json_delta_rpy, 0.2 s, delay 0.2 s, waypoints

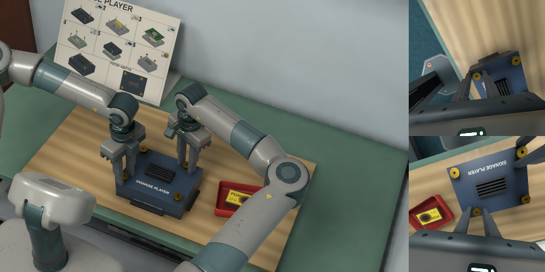R 617 -54 891, 0 0 -100, 39 92 0, 34. L 500 85 890, 0 0 -100, 97 -24 0, 34. Base. Camera -455 -482 2214, 65 23 -72, 40 -91 7

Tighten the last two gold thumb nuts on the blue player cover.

{"right": {"position": {"x": 0.0, "y": 0.1, "z": 0.6}, "rotation": {"roll": -0.1, "pitch": 0.0, "yaw": 0.2}, "grip": 0.10}, "left": {"position": {"x": -0.1, "y": -0.1, "z": 0.7}, "rotation": {"roll": 0.0, "pitch": 0.0, "yaw": -0.1}, "grip": 0.11}, "base": {"forward": 0.0, "left": -0.1, "turn_left": -0.1}}
